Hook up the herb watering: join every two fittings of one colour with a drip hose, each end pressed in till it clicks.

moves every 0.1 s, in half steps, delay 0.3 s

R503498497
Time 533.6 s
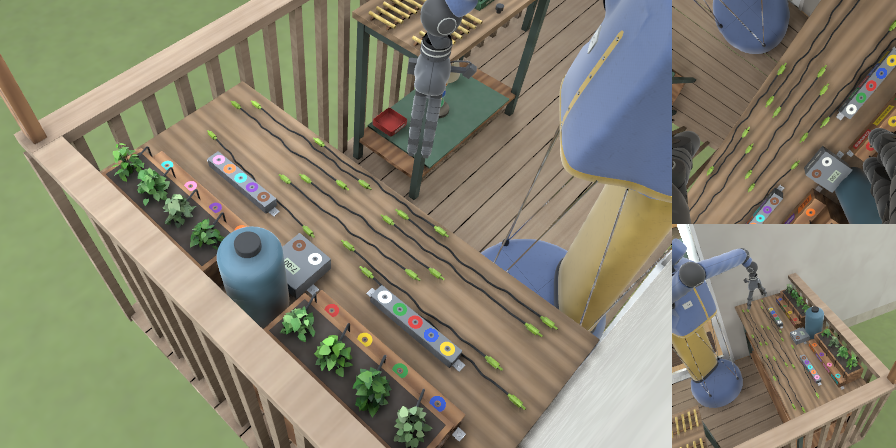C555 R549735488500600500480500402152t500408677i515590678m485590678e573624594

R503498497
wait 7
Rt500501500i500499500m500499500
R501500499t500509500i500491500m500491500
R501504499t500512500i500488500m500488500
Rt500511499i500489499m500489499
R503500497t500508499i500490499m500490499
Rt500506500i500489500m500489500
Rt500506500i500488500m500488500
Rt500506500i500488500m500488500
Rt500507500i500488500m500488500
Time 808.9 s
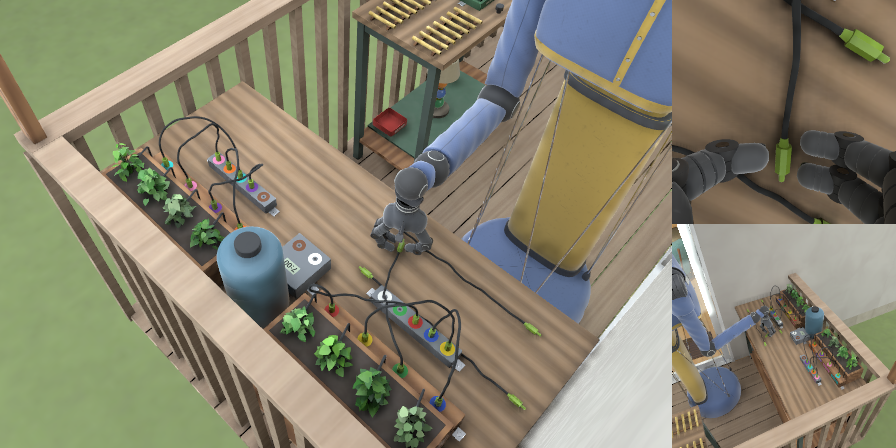C555 R544840470500600499405500533025t500476659i515523660m485523660e619803575

R503510500
R501506499
Rt500500499
hold
hold
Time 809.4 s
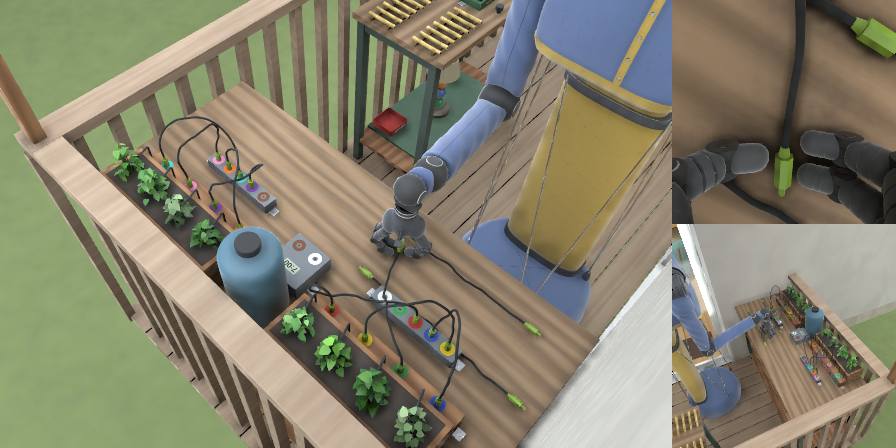C555 R544844470500600499405500532024t500476659i515523660m485522660e619803575

Rt500504500i500495500m500496500
Rm500496501
Rt500504501m500496501
Rt500503501i500496501m500496501
Rt500503501i500496501m500496501
Rt500503500i500495500m500496500
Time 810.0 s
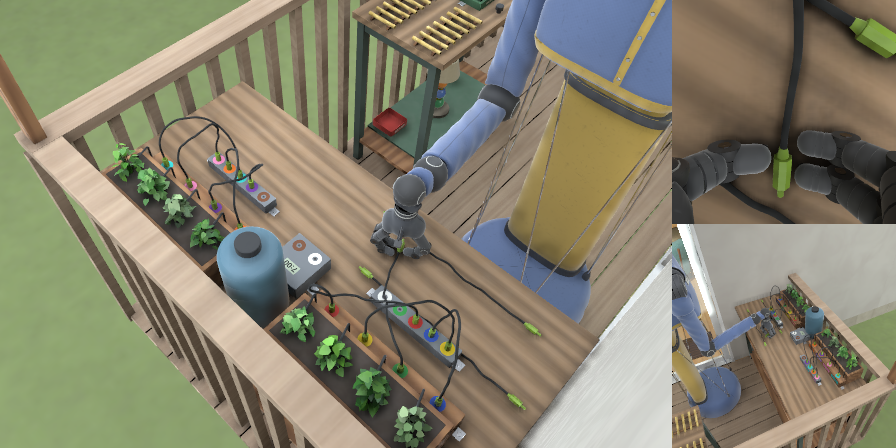C555 R544844470500600499405500532017t500479658i515518660m485519659e619803575

Rt500499500i500495500m500501500
Ri500495500
Ri500495500
Ri500495500
Ri500495500
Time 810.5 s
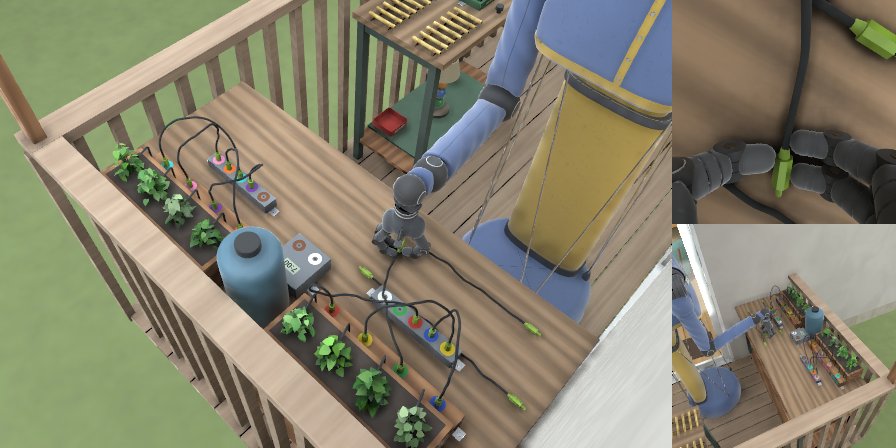C555 R544844470500600499405500532011t500481658i515513660m485516660e619803575

Ri500495500
Ri500495500
Rt500505498i500497498m500498499
Rt500514493i500491494m500490495
Rt500522488i500484490m500483492
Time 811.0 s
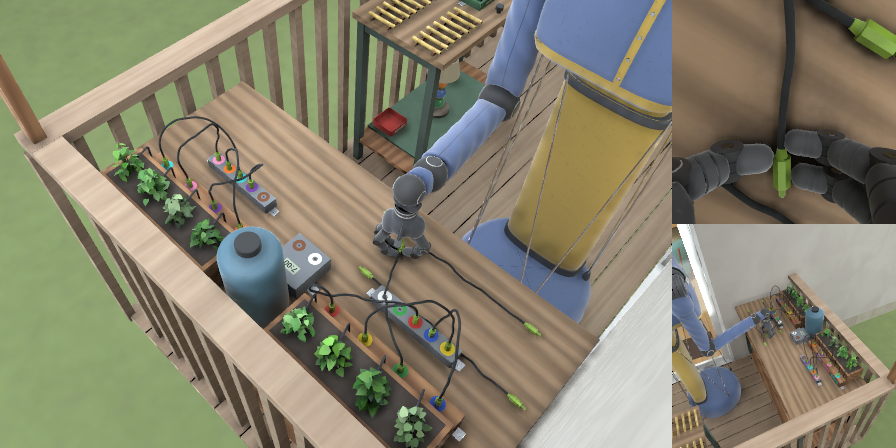C555 R544844470500600499405500533011t500480658i515509660m485517660e619803575

R503494500t500523486i500482488m500482490
R504484499i500482489m500482491
R504470496496500504500t500520487
R506454492487500510500t500517490i500485492m500485493
R506448489477502519500t500515492i500486493m500487494
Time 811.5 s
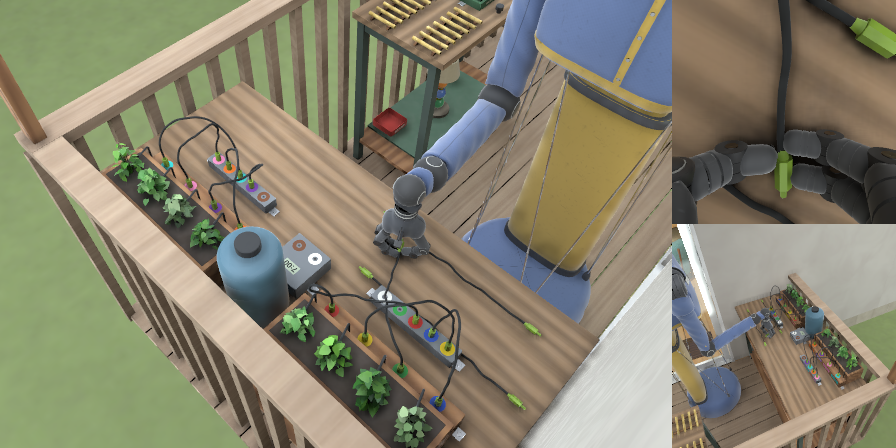C555 R544844470500600499405500532006t500484657i515508659m485516659e619803575

R507448487466502528500t500516491
R509452486459504532500t500518489i500483490m500484492
R510450482454506533500t500520487i500482489m500482491
R510450473453506532500t500522485i500480487m500480489
R513456465451506530500e493486605
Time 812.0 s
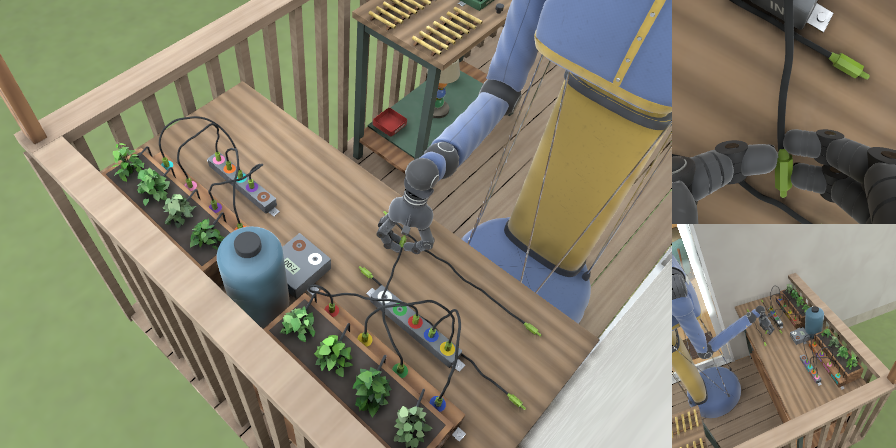C555 R544833467484597479407492535006t500483658i515508660m485516659e624803589

R516464456450506529500
R518472449447506526500i500480488
R519480445446504522500
R519486442445502520500e546494530
R511492442443500519500e519494526
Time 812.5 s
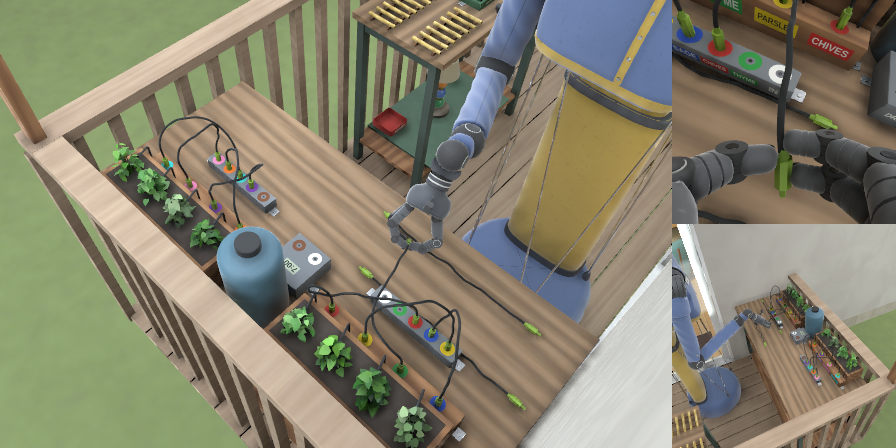C555 R546821457458572445412484546006t500483658i515508660m485515659e625801611

R499500445443498516500
R488506439445492515500
R481512432447486515500
R473514426460484511500
R469516422477482505500
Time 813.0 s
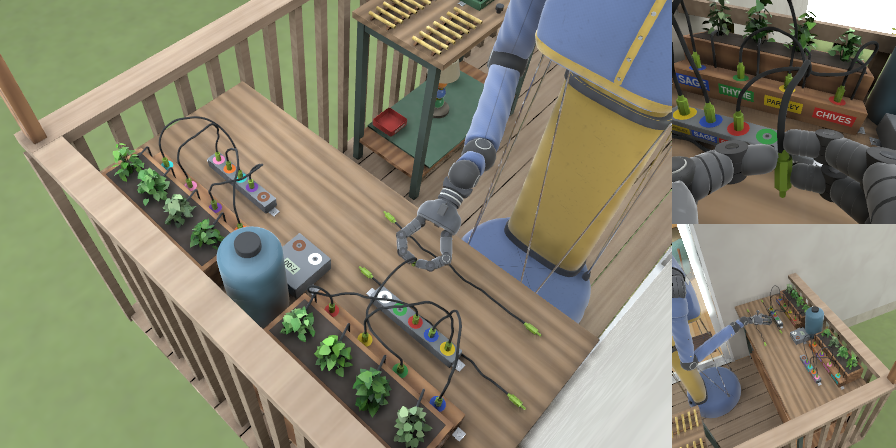C555 R548818443449535421415494552006t500483658i515508660m485515659e631800615

R471512433493484501500
R481508454e448500467
R490502476500496500500e468498481
Rt500521486i500481488m500482490e486500491
Rt500518489i500484490m500484492
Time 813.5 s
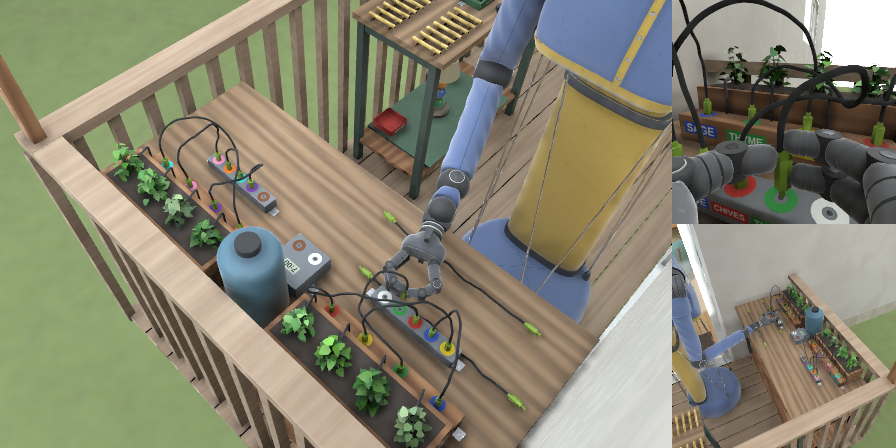C555 R541822422459507409409502541006t500483658i515508660m485515659e615802602

Rt500516491i500486492m500486493
hold
Ri500485492
hold
R501498499
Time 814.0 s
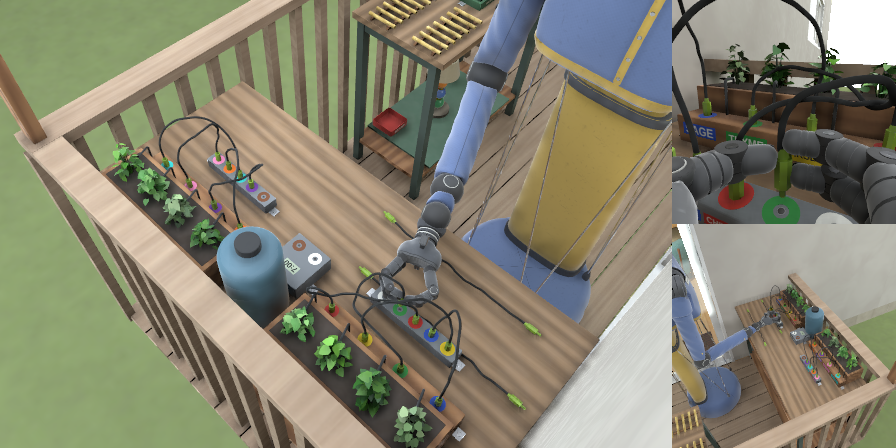C555 R540822420460507408408502540006t500483658i515508660m485515660e614802601

hold
hold
hold
R503500503501498499500
R504506504503498497500
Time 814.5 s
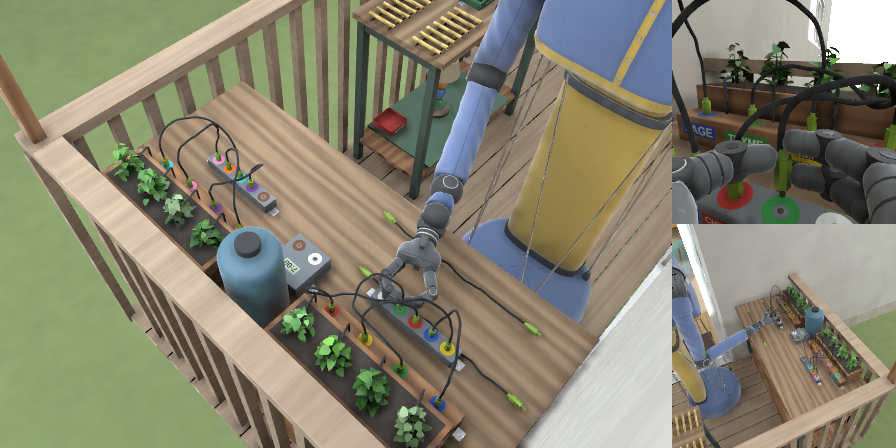C555 R540822420460507408408502540006t500483658i515508660m485515660e614802601

R506508506503500497500
R506508506503500497500
R501508501
R500506497
R500504494
R500504494
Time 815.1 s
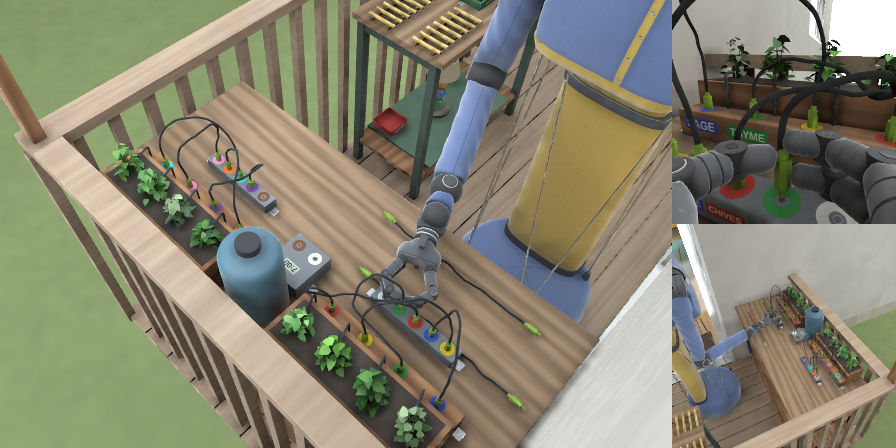C555 R540824421461509408408503539006t500483658i515508660m485515660e614801602

R500504497
R503504500
Rt500518489i500484490m500485492
Rt500520487i500482489m500483491
Rt500522486i500481488m500481490
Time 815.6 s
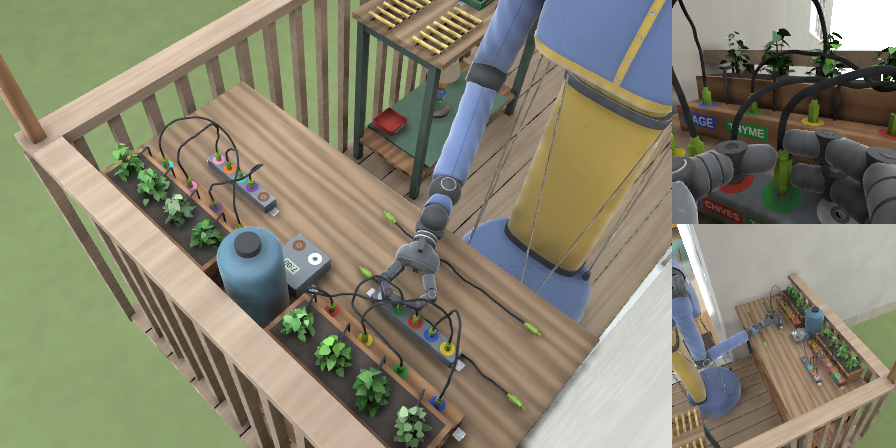C555 R540827420461509408408504539006t500483658i515508660m485515660e614802601

Rt500523485i500480487m500481489
R503502500
R503508500
R503516500
R501520501
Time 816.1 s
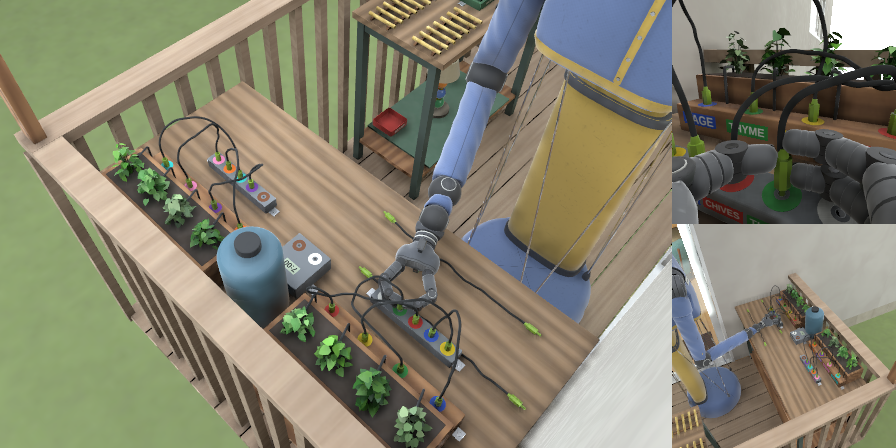C555 R540827420461510408408504539006t500483658i515508660m485515660e614802601

R501520501
R503526503
R503532503
hold
hold
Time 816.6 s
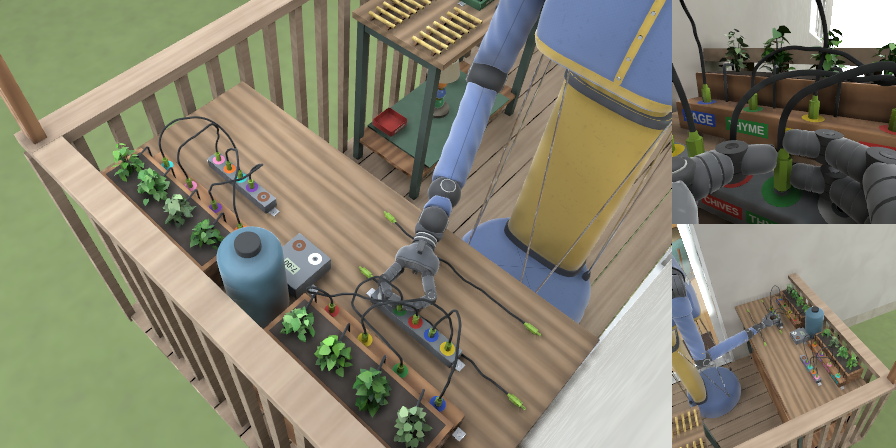C555 R540828420461509408408504539006t500483658i515508660m485515659e614802600

R503512500
R501502501
R501496501
R503494500
R503494500500500500500
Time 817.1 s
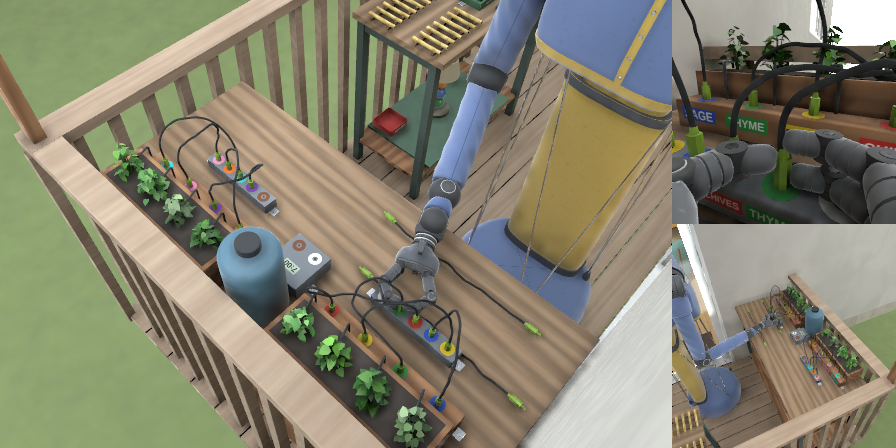C555 R540829420461509408408503539006t500483658i515508660m485515660e614802600

hold
Rt500520488i500482490m500483491
Rt500518489i500484491m500485492
Rt500519489
Rt500513492i500491493m500490494
Rt500502498i500504498m500499498
Rt500494501i500514500m500506500
Rt500492501i500514500m500507500
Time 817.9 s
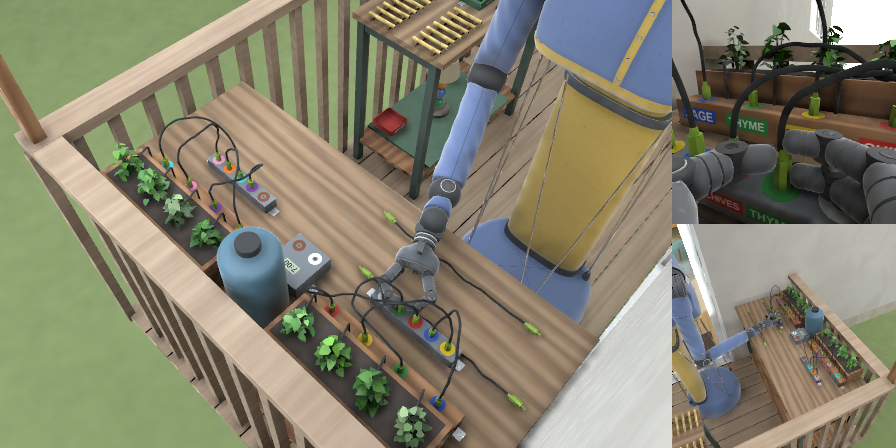C555 R540829420461510408408504539006t500483658i515508660m485515660e614802601

Rt500493501i500512501m500507501
Rt500497500i500505500m500503500
Ri500501500
R503496503i500499500
R506492509
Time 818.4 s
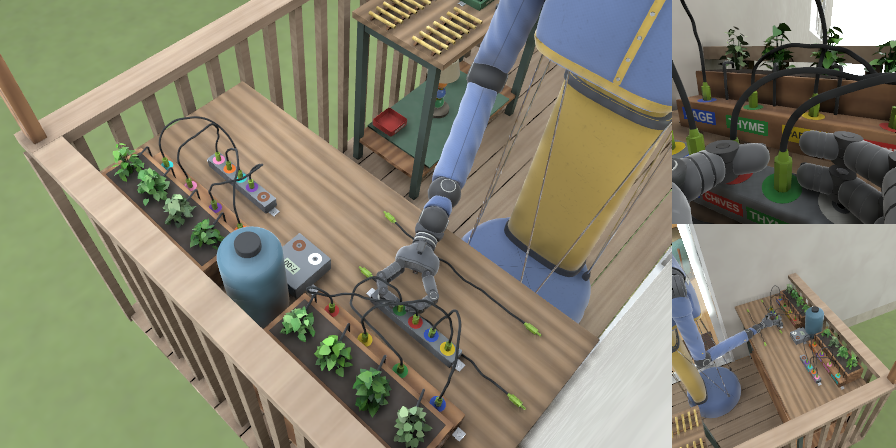C555 R540829420462510408408504539026t500475659i515524660m485523660e614802601

R511488520
R523482544504506501500
R532478564513510504500e540494559
R533474566528510509500e532490558
R527474560542508512500e519492546
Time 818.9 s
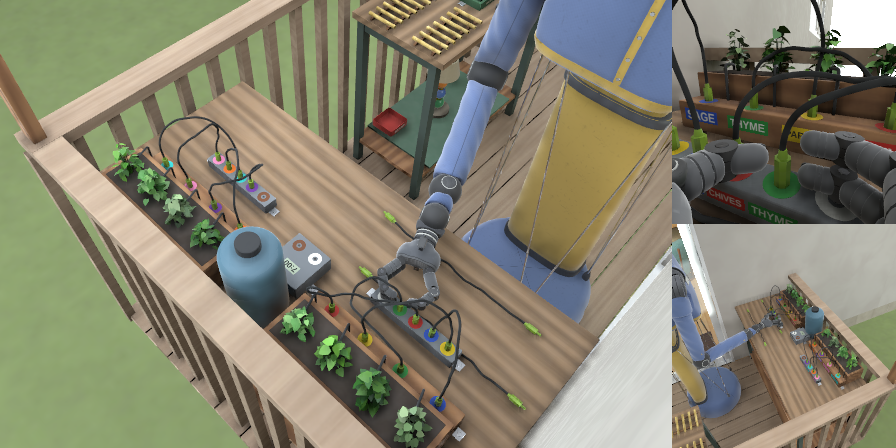C555 R542827425460511409409503541025t500475659i515523660m485523660e617801605

R522478548551504515500e505494528
R516482540552500516500
R509480533552494516500
R504482530552490516500
R495484527551488515500
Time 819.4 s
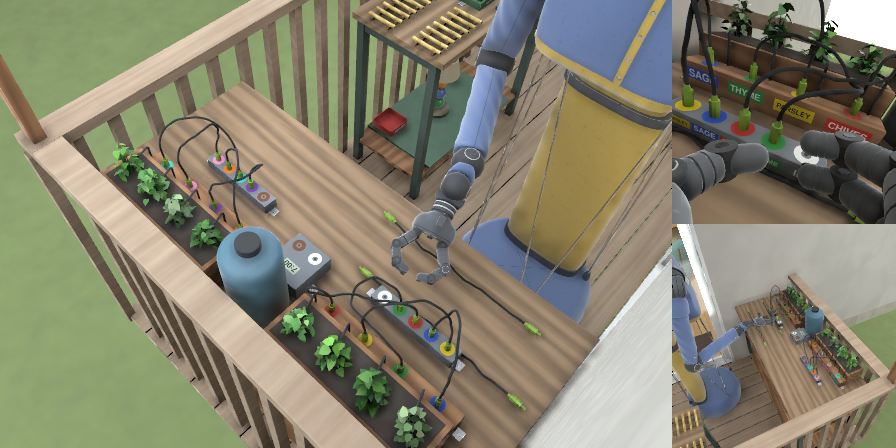C555 R548823440453535419412480542025t500475659i515523660m485523660e622800616

R488486522551484512500e435498479
R481484515551480509500e416496470
R472486511551478506500e413494462
R465488507549476505500e441500445
R460488505548474504500e491510422
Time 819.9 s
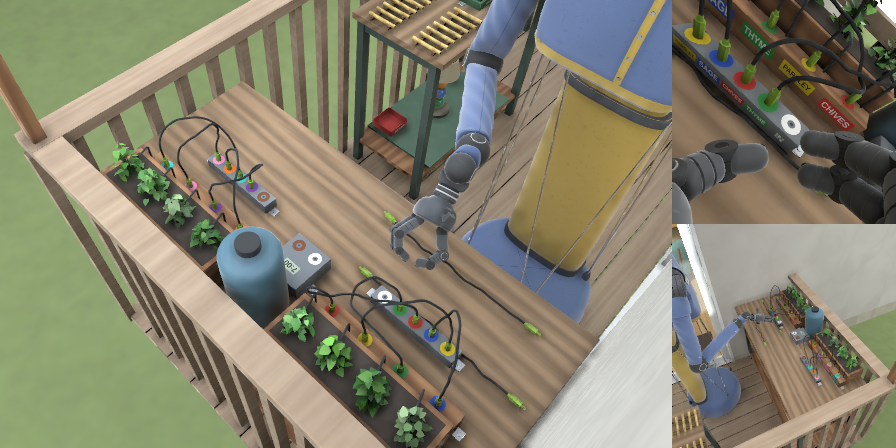C555 R546820448456565438413452512025t500475659i515523660m485523660e607799613

R460490502545474501500e545522395
R463492502540474498500e572524377
R465496501540474495500e573518362
R463502502541472494500e553508359
R467510498540470489500e526496363
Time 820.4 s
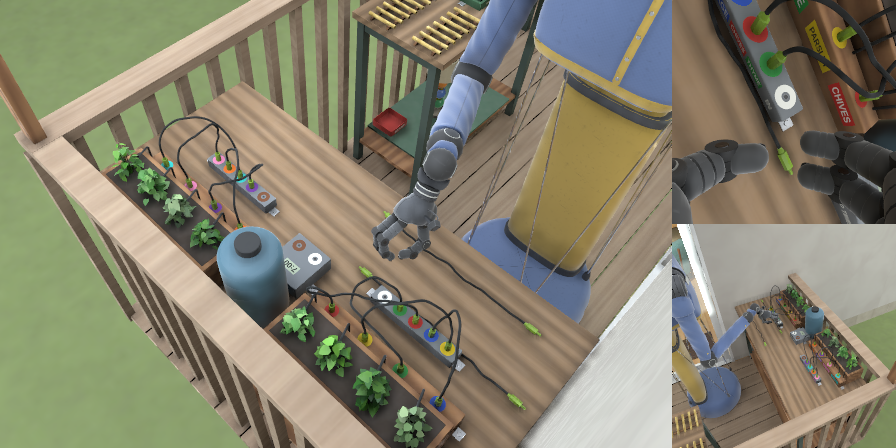C555 R535819450466585459416453472025t500475659i515523660m485523660e606801591

R465518498540468486500e495486377
R470528495538470482500e479480392
R479538495536476482500e466480416
R485540496526484486500
R492534497513492493500
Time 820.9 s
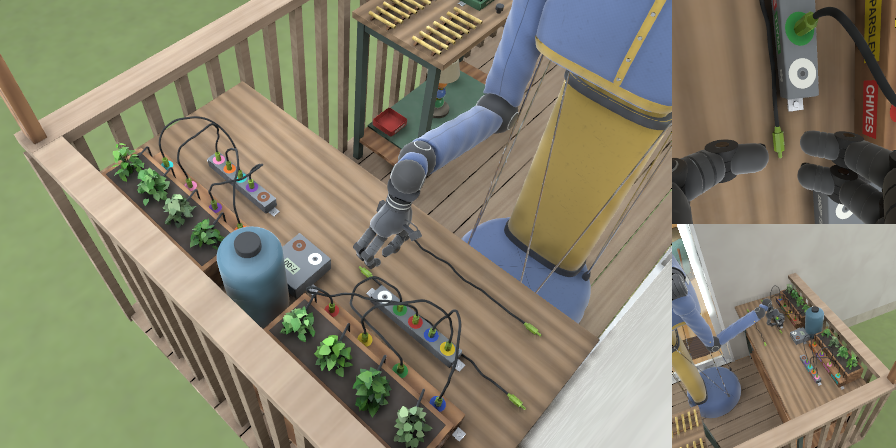C555 R527823451482597481425475439025t500475659i515523660m485523660e615801563

R499520499504498499500
hold
R503498500500500500500
hold
hold
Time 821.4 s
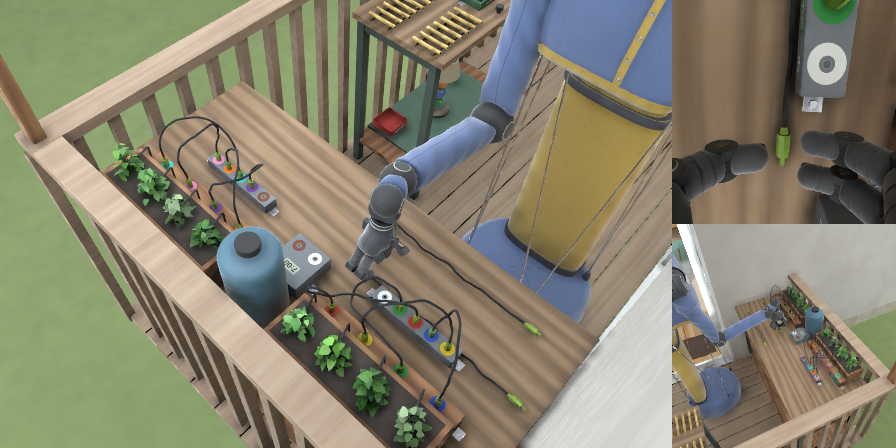C555 R524832451492600495430491429025t500475659i515523660m485523660e610798551

R500508497503500497500
R497522497507500496500
R496534496509500494500
R494536497509500492500
R499530499
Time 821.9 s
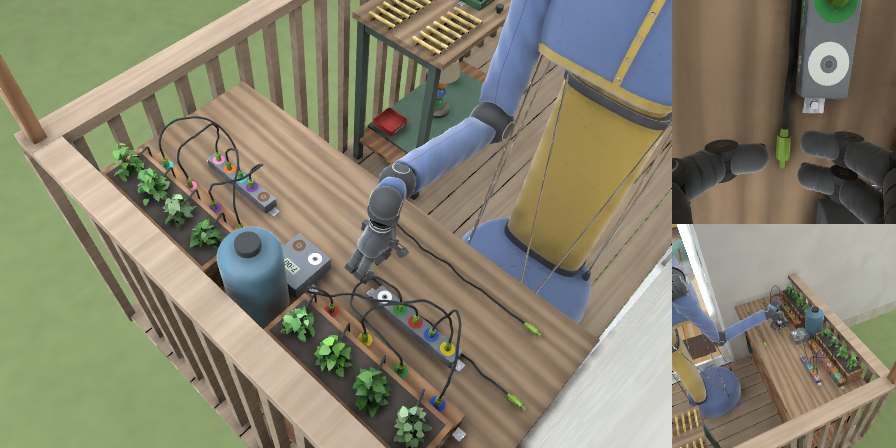C555 R524835450494600498430494428025t500475659i515523660m485523660e608798549

R503520500
R504516501
R501514501
R501510501
R501504501
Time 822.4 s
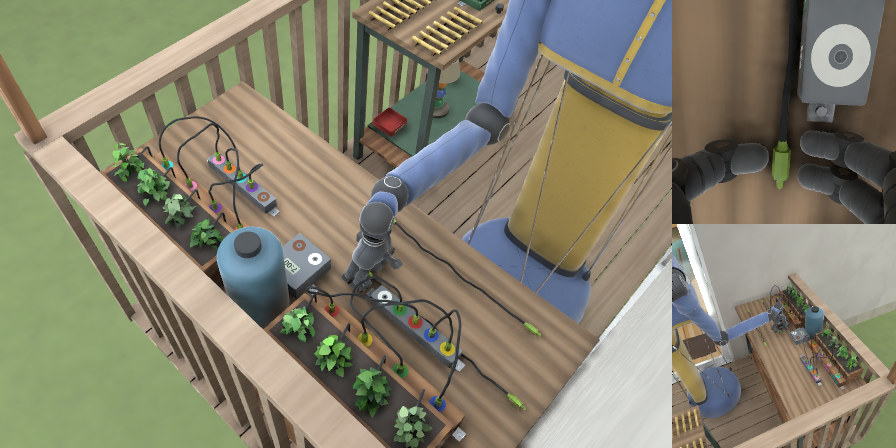C555 R523842450498600502430500428025t500475659i515523660m485523660e606797548

R501504501
hold
R503504500t500501501i500501502
Rt500502500i500500501m500499500
Rt500505498i500496499m500496498
Rt500512494i500490496m500489495
Rt500519490i500484493m500484492
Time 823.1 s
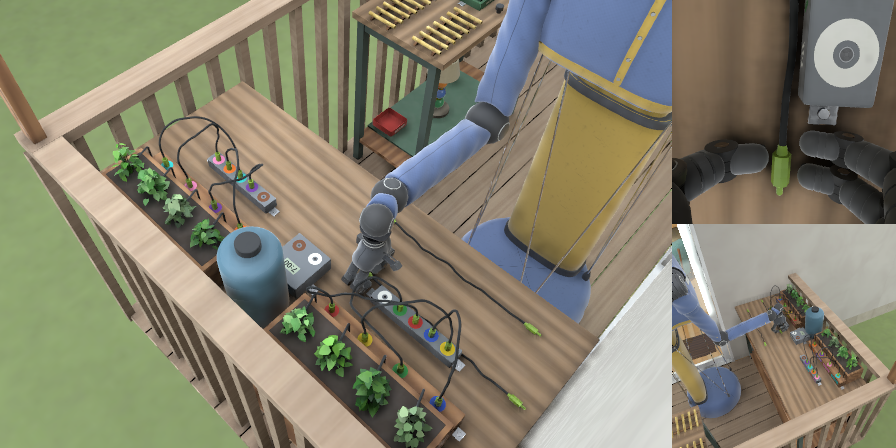C555 R523844450498600502430500428024t500476658i515522659m485523660e606797548

Rt500519490i500484493m500484493
R503496503i500487495m500485494
R503486500t500516492i500487495
R504472499t500516491i500486494m500483493
R504450499494502506500t500518490i500485493m500482492
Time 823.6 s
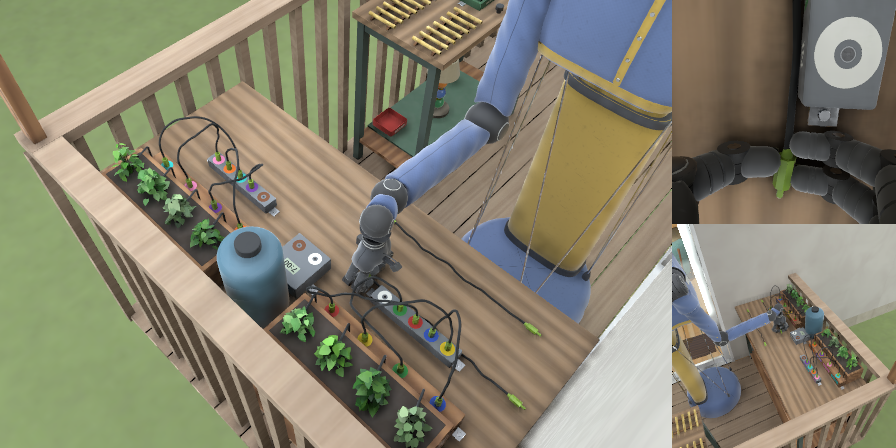C555 R523845450498600502430500428006t500486654i515514656m485516657e606797549

R506434500486504511500i500484492m500481491
R510424504473508518500
R515424507461514523500t500519488i500483491m500480490
R525434512454520525500
R535444513453524523500
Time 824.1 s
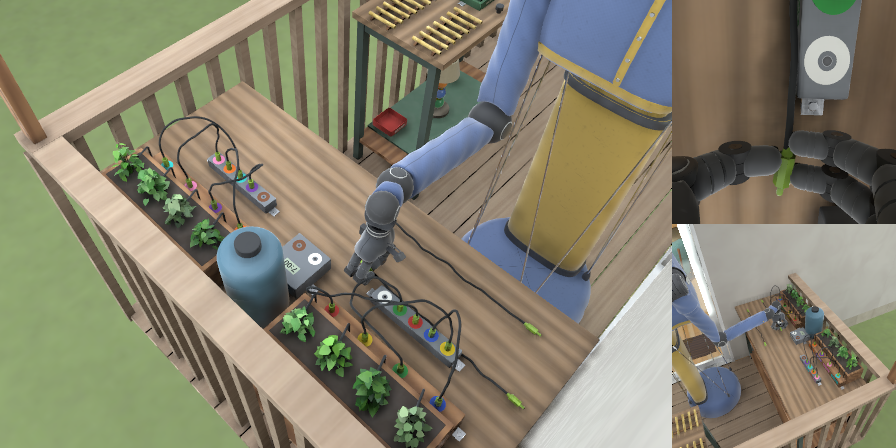C555 R523834450492600494429490430006t500486656i515513658m485516659e608798550

R549456516453526515500
R562466521455530508500
R575474522455532502500e509496659
R582478527455532497500e495486661
R587482527455532494500e518482639
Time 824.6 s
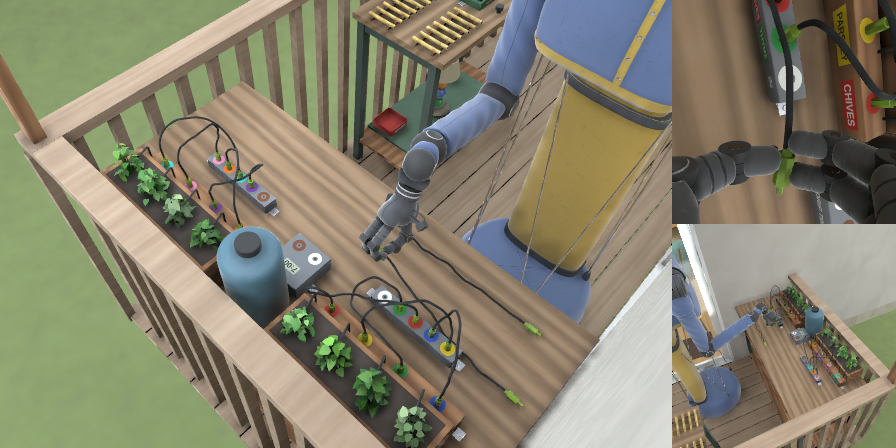C555 R531819453470587461422454458005t500486656i515513659m485515660e619803577

R593484527452532494500
R594488528451530492500
R596490530451530492500
R594492531451528492500
R594496531449526491500e623458578
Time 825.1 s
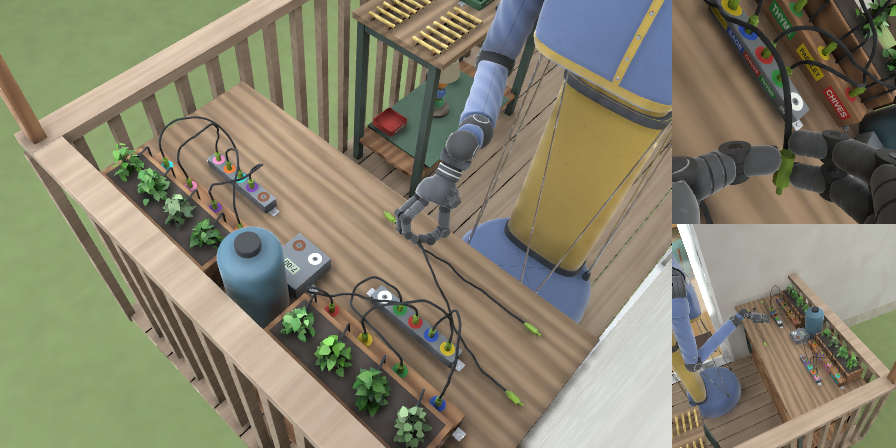C555 R552814459458568440414450503005t500486656i515513659m485515660e622800615

R589500531449524491500e604452578
R580504534448522489500e591450573
R557504536446520491500
R529502539446516491500
R487500546446514496500
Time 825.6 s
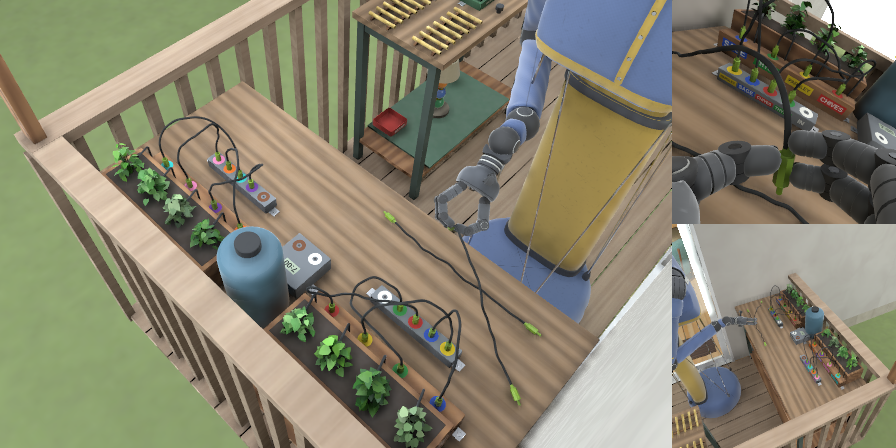C555 R576812467447542426415469543005t500486656i515513659m485515660e657791634

R444500554449512502500
R416498560462510504500
R403496558477508503500
R397494558489508503500e452498525
R400490555497510503500t500517490i500486492m500483491e454498522
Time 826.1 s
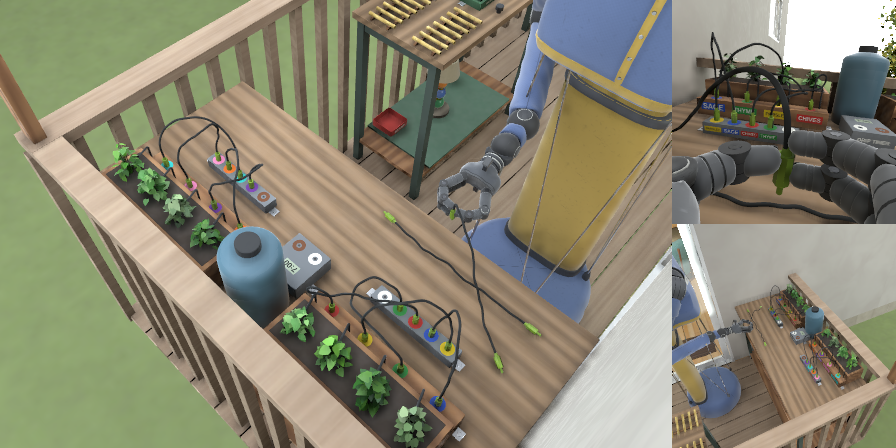C555 R573812480438509422422498562005t500486656i515513659m485515660e665782648

R402490557500512500500t500514493i500488494m500485493e462498518
R400490558500512500500t500514492
R400490558500512500500t500517490i500486492m500483491
R400490558501514501500t500518489i500485491m500482490
R400490558501516501500t500519488i500484490m500481489
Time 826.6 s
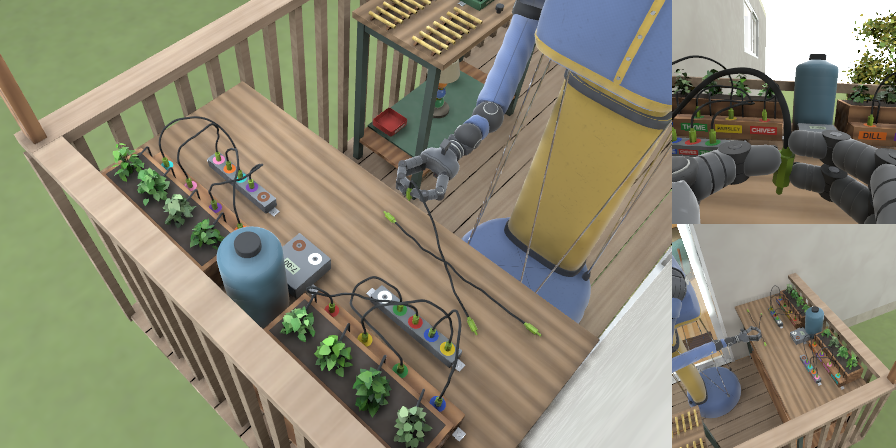C555 R543810498431502428428502569006t500486657i515513660m485515660e651781656

R399490557500516500500t500521486i500482489m500479488e467504501
R400490555500516500500e465504501
R400490555500516500500e466506497
R400492552500516500500e468510487
R396496545500518500500e464516477
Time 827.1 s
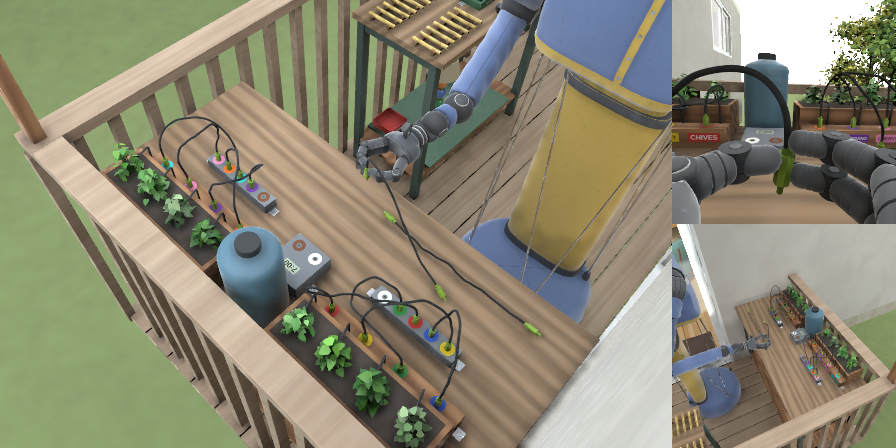C555 R515808514422502437437502578005t500486657i515513659m485516660e641782658

R392504527500518500500
R390514501501518501500
R391524477501516499500
R394530463501516499500e436544406
R397532458500514500500
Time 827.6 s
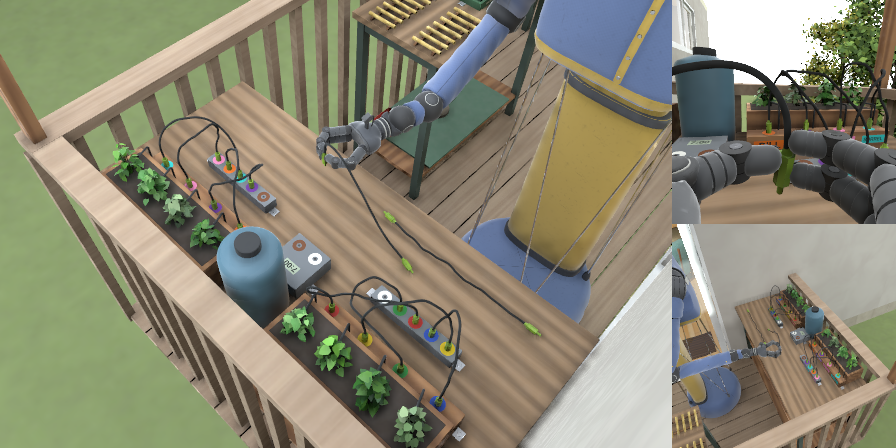C555 R485809524414501449449502586005t500486657i515513659m485516660e630787649

R400532455500512500500
R409528458501512499500
R420524463501510499500
R447516474501506499500e454510447
R469508483501504499500
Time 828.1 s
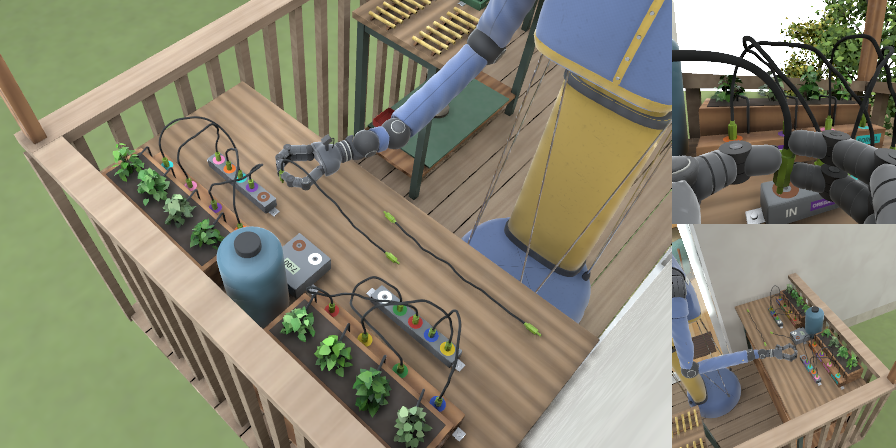C555 R457819513409501460460502591005t500486657i515513659m485516660e613797624

R487502493t500520488i500483490m500480489
Rt500517490i500485492m500482491
Rt500515492i500487493m500484492
Rt500515491
hold
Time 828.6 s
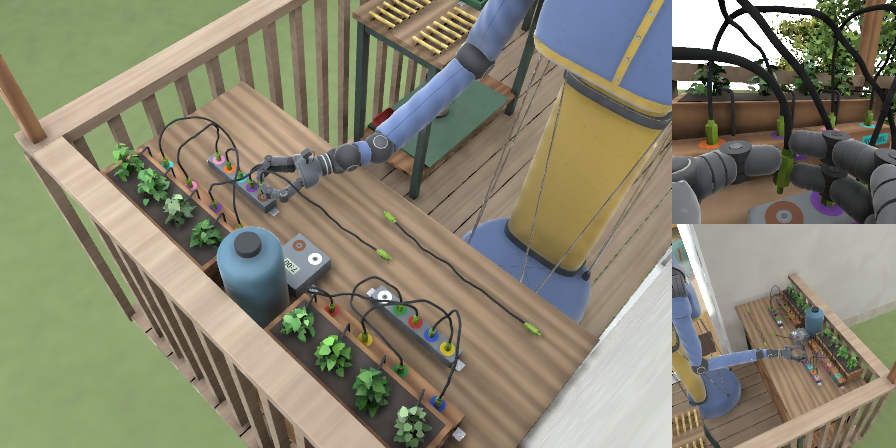C555 R448822510407502463463502593005t500487657i515513660m485516661e607798616

hold
R504504501506500500500
R508512503513500502500
R511516506516500502500
R510514504516500502500
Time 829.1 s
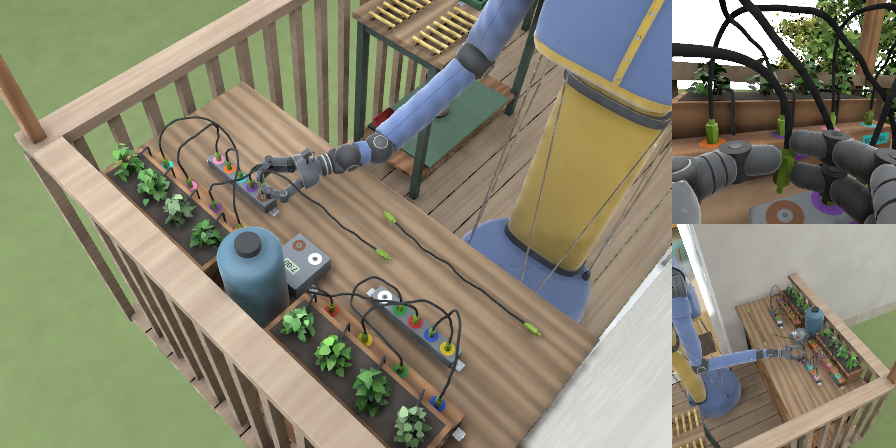C555 R448822509407503463463500593006t500486657i515513660m485516661e607798616

R504508501
R499504499
R496502496
R496502496
R501504499
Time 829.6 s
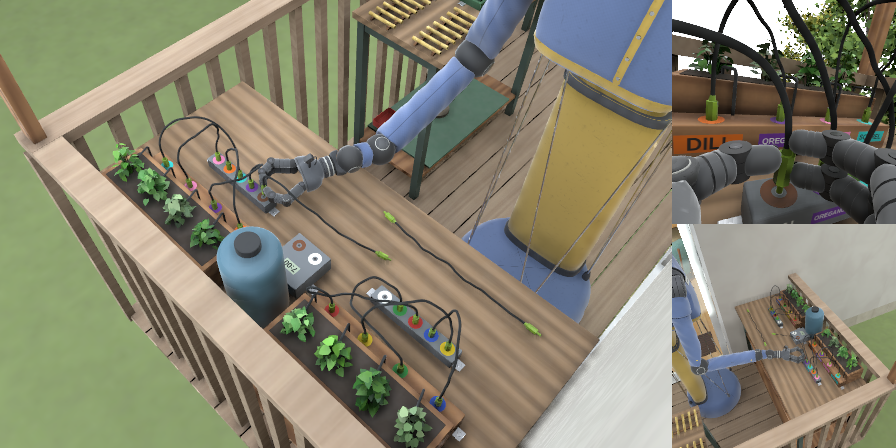C555 R449827510407505463463490592006t500486657i515513660m485516661e606798617

R504504501
Rt500516490i500486491m500483490
Rt500518488i500484490m500481489
Rt500520487i500482489m500479488
Rt500521486i500481488m500478487
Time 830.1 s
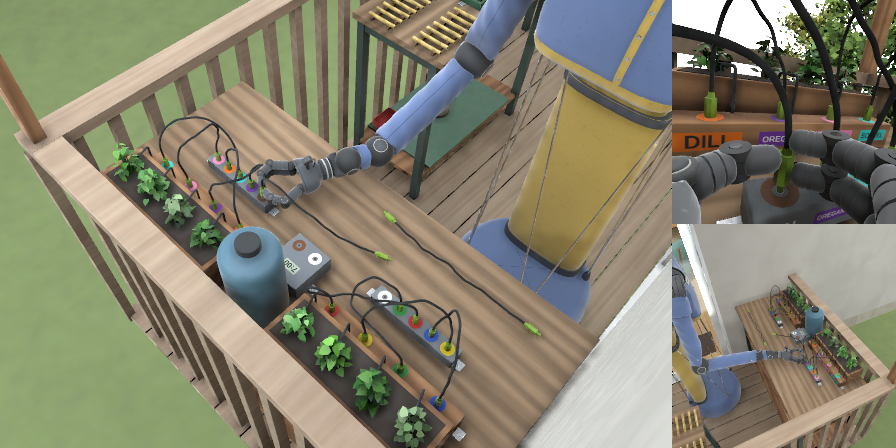C555 R448828510407505463463491592006t500486657i515513660m485516661e606798616

hold
hold
hold
hold
R504508501
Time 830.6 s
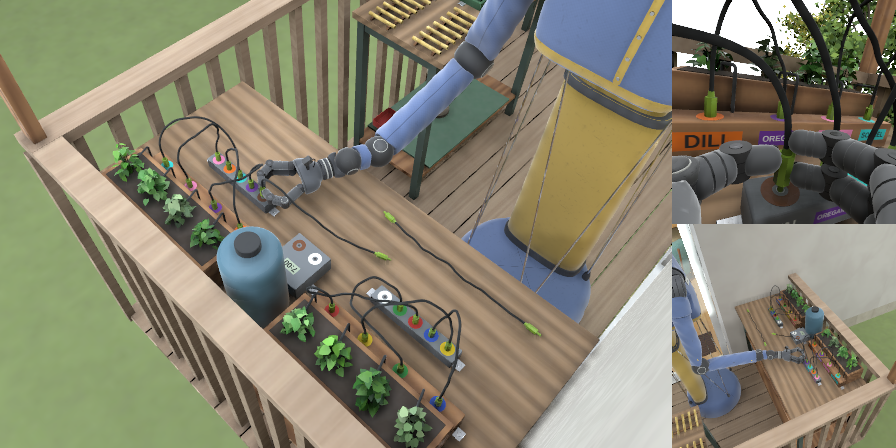C555 R448828510407505463463491592005t500487657i515513660m485516661e606798616

R504514501
R504518499
R504520499501500499500
R504526501
R504530501
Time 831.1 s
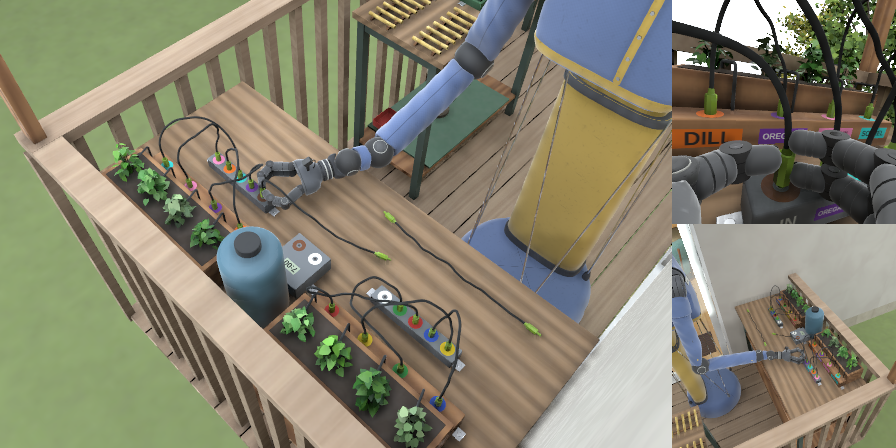C555 R448829510407505463463491592005t500487657i515513660m485516661e606798615

hold
hold
R503512500e496498501
R506500500e497498506
R504496499
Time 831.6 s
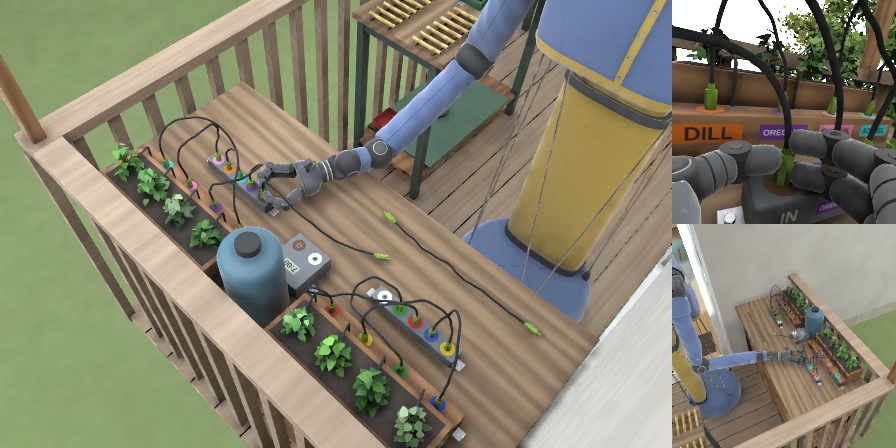C555 R448831510407505463463491592005t500487657i515513660m485516661e605798615

R503492500
hold
hold
Rt500519488i500484490m500481489
Rt500517489i500485491m500482490
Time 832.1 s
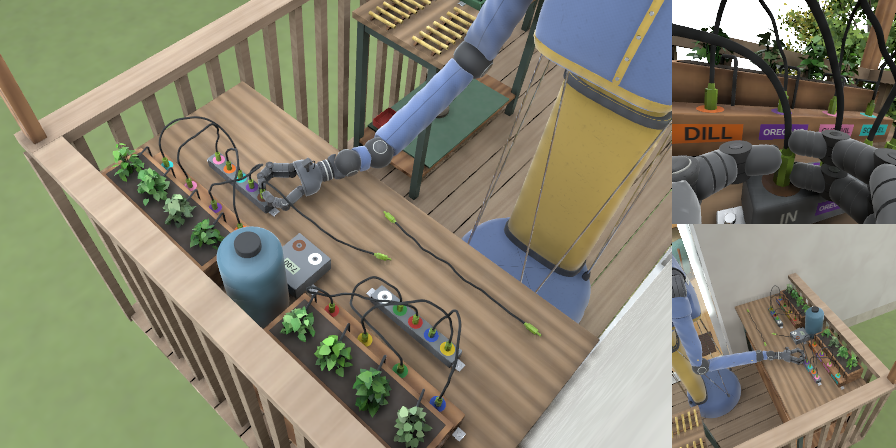C555 R448831510407506463462490592005t500487657i515513660m485515661e605798616

Rt500511493i500491494m500488493
Rt500499498i500501498m500498497
Rt500491502i500509500m500506499
Rt500489502i500509500m500507499
Rt500490502i500508500m500507500
Rt500496500i500503500m500503500
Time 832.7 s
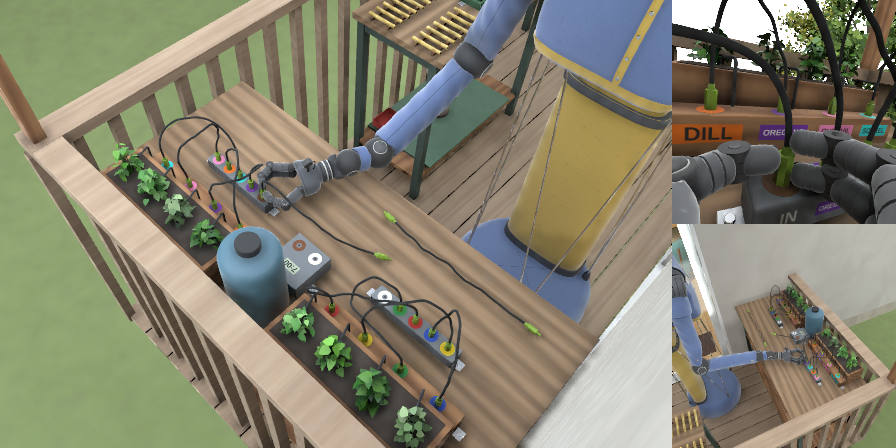C555 R448830510407506463463490592011t500483657i515516660m485517660e605798616

hold
R504496501t500501500
R513492504
R525488509
R549482516
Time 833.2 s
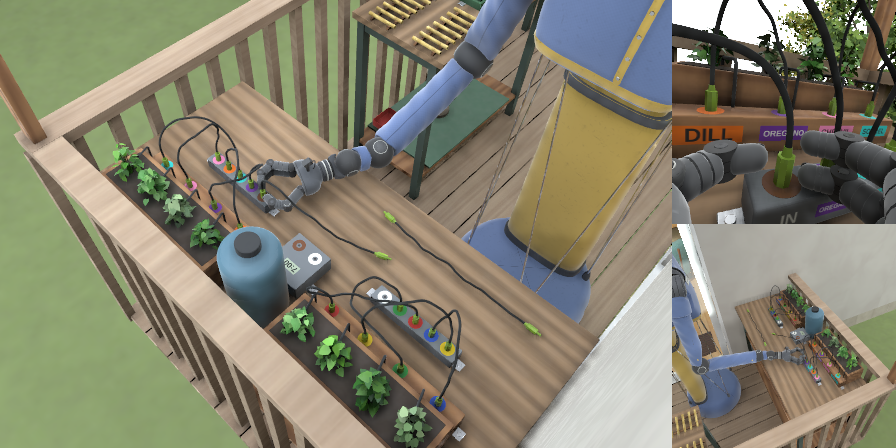C555 R448830510407506463462490592025t500475658i515523660m485523660e606798616

R572474525499498499500
R593468532499494487500e558484574
R603466531496492473500e560476590
R600468514492492460500e548476576
R592472491492492452500e532480553
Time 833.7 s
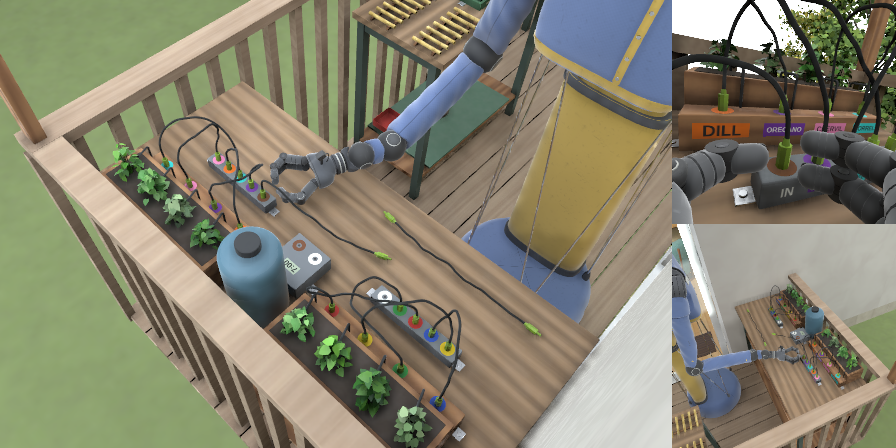C555 R460827515408508462461491592025t500476659i515523660m485523660e613797623

R580476464491496448500e514492520
R574482444489498446500e500502492
R572484433491502445500e493514465
R573486426494506445500e488522439
R573486420498510446500e490532409
